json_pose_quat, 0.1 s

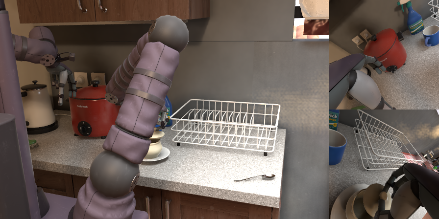R 530 -100 106, 0 0 -100, 70 -71 0, 5, tips 16 27 122, 17 55 123, 7 38 65, -9 37 57, -23 35 52. L 449 221 241, 0 0 -100, -97 -26 0, 106, tips 15 18 140, 24 -102 141, 6 -102 141, -9 -32 70, -22 -32 62. Camera -568 -571 545, 89 35 -28, 35 -93 -3
{"right": {"position": [0.530, -0.100, 0.106], "rotation": [0.002, 0.925, 0.381, 0.000], "gripper": 0.005, "thumb": [0.016, 0.027, 0.122], "index": [0.017, 0.055, 0.123], "middle": [0.007, 0.038, 0.065], "ring": [-0.009, 0.037, 0.057], "little": [-0.023, 0.035, 0.052]}, "left": {"position": [0.449, 0.221, 0.241], "rotation": [0.001, -0.793, 0.609, 0.002], "gripper": 0.106, "thumb": [0.015, 0.018, 0.140], "index": [0.024, -0.102, 0.141], "middle": [0.006, -0.102, 0.141], "ring": [-0.009, -0.032, 0.070], "little": [-0.022, -0.032, 0.062]}}

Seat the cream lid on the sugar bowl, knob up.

{"right": {"position": [0.527, -0.082, 0.101], "rotation": [0.000, 0.924, 0.382, 0.000], "gripper": 0.000, "thumb": [0.017, 0.034, 0.119], "index": [0.019, 0.044, 0.118]}, "left": {"position": [0.449, 0.222, 0.241], "thumb": [0.015, 0.019, 0.140], "middle": [0.006, -0.103, 0.141]}}
